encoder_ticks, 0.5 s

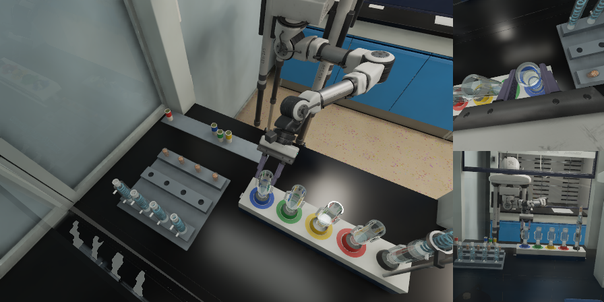R joints -77 99 85 109 108 54 -41, 835 176 236, 71 0 -70, 0 -100 0, 41. Torso joints 655. Base. Camera 1169 265 862, -47 -32 -82, -51 86 -4
1170,3179,3019,3285,3271,2665,1584,41,655,0,0,2048

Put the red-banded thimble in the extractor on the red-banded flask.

1164,3181,3015,3293,3263,2669,1584,62,655,0,0,2048
